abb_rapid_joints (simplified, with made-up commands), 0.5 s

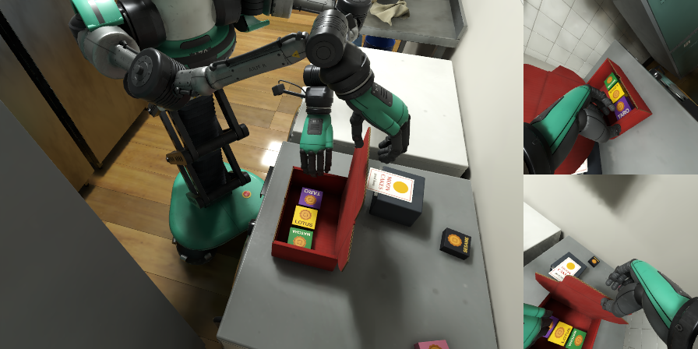R joints 97 -5 -48 43 58 -79 0, 644 83 315, 3 3 -100, 76 65 4, 26, tips 15 27 124, 21 67 125, 4 67 125, -13 68 122, -27 70 109. L joints 84 53 -84 114 63 -56 14, 503 97 106, 15 13 -98, -65 76 0, 28, tips 15 -25 125, 21 -68 125, 4 -69 125, -13 -69 122, -27 -71 109. Torso joints 270. Base. Camera 846 -299 720, -50 35 -79, 57 82 0
T_ROB_R: MoveAbsJ [96.8,-4.9,-47.9,43.2,57.9,-79.1,-0.1], v10, fine, tool0;
T_ROB_R: g_MoveTo 25.6;
T_ROB_R: Set_thumb [15.3,26.5,124.4];
T_ROB_R: Set_index [21.3,67.4,125.1];
T_ROB_R: Set_middle [3.7,66.9,125.5];
T_ROB_R: Set_ring [-12.9,67.7,121.8];
T_ROB_R: Set_little [-27.3,70.4,109.3];
T_ROB_L: MoveAbsJ [84.4,52.5,-83.8,114.4,63.5,-56.5,13.7], v10, fine, tool0;
T_ROB_L: g_MoveTo 28.4;
T_ROB_L: Set_thumb [15.4,-25.1,124.6];
T_ROB_L: Set_index [21.0,-68.4,125.4];
T_ROB_L: Set_middle [3.7,-68.5,124.8];
T_ROB_L: Set_ring [-12.6,-68.7,121.6];
T_ROB_L: Set_little [-27.2,-71.3,109.1];
Set_torso [269.6];
Set_base [0.0,0.0,0.0];

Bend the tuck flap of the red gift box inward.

T_ROB_R: MoveAbsJ [94.8,-3.7,-49.3,45.8,58.1,-78.1,1.0], v30, fine, tool0;
T_ROB_R: g_MoveTo 25.1;
T_ROB_R: Set_thumb [15.5,26.5,124.5];
T_ROB_R: Set_index [21.2,67.7,125.6];
T_ROB_R: Set_middle [3.7,66.8,125.5];
T_ROB_R: Set_ring [-13.0,67.6,121.8];
T_ROB_R: Set_little [-27.4,70.2,109.3];
T_ROB_L: MoveAbsJ [82.9,52.5,-84.5,114.0,61.9,-55.1,13.8], v30, fine, tool0;
T_ROB_L: g_MoveTo 28.3;
T_ROB_L: Set_index [20.9,-68.4,124.7];
T_ROB_L: Set_middle [3.7,-68.5,124.7];
T_ROB_L: Set_ring [-12.7,-69.3,121.7];
T_ROB_L: Set_little [-27.2,-70.6,108.7];
